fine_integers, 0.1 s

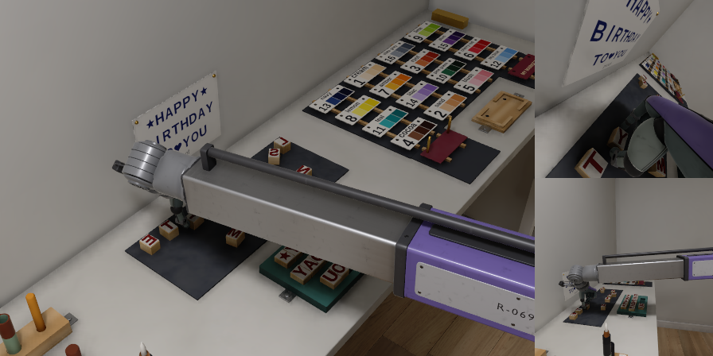R 859 141 828, 0 0 -100, 23 -97 0, 17, tips 15 22 122, 15 73 123, 7 36 86, -9 31 78, -18 32 70. Base. Camera 10 692 1743, 58 -51 -64, -67 -74 -2
85947,14116,82785,-31196,-3557,31,1700,1459,2226,12166,1489,7264,12277,661,3589,8647,-876,3120,7828,-1832,3232,6989,0,0,0

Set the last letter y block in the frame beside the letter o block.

85945,14118,82792,-31196,-3562,39,1288,1459,2726,12166,1489,6964,12277,657,3559,8626,-892,3123,7712,-1799,3260,6995,-1,8,0
